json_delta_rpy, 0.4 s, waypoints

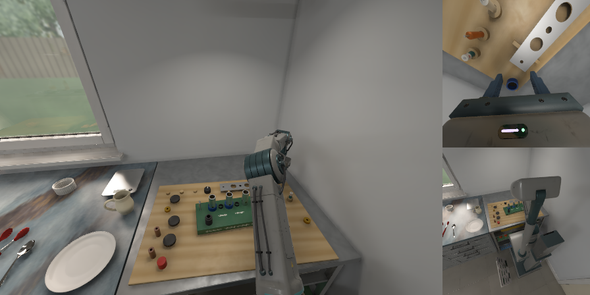R 670 -252 987, 5 -6 -100, 76 65 0, 60. Base. Camera 14 137 1539, 87 -13 -48, -14 -99 0

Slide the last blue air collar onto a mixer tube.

{"arm": {"position": {"x": 28.5, "y": -62.2, "z": -27.3}, "rotation": {"roll": -0.5, "pitch": -0.8, "yaw": -16.3}}}
